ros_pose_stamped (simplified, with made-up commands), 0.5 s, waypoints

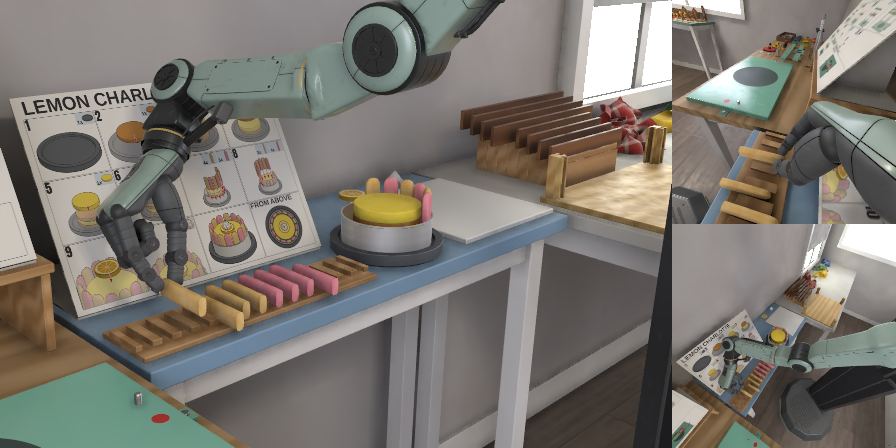R 517 -297 67, -24 38 -89, 91 42 -6, 0, tips 19 42 148, 22 68 150, 8 53 78, -14 50 70. Base. Camera 590 749 486, -26 -91 -32, -96 27 2
pose: {position: {x: 0.5173, y: -0.2966, z: 0.0670}, orientation: {x: -0.530, y: -0.816, z: -0.097, w: 0.210}}
gripper: {position: 0.0000}
thumb: {thumb_x: 0.0193, thumb_y: 0.0420, thumb_z: 0.1483}
index: {index_x: 0.0216, index_y: 0.0683, index_z: 0.1499}
middle: {middle_x: 0.0084, middle_y: 0.0530, middle_z: 0.0782}
ring: {ring_x: -0.0135, ring_y: 0.0497, ring_z: 0.0701}
base: {forward: 0.0000, left: 0.0000, turn_left: 0.000}

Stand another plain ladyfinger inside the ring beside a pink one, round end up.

pose: {position: {x: 0.4536, y: -0.3278, z: 0.0876}, orientation: {x: -0.590, y: -0.777, z: 0.062, w: 0.210}}
thumb: {thumb_x: 0.0214, thumb_y: 0.0536, thumb_z: 0.1443}
index: {index_x: 0.0236, index_y: 0.0564, index_z: 0.1462}
middle: {middle_x: 0.0084, middle_y: 0.0540, middle_z: 0.0762}
ring: {ring_x: -0.0135, ring_y: 0.0511, ring_z: 0.0680}
base: {forward: 0.0006, left: 0.0000, turn_left: 0.000}
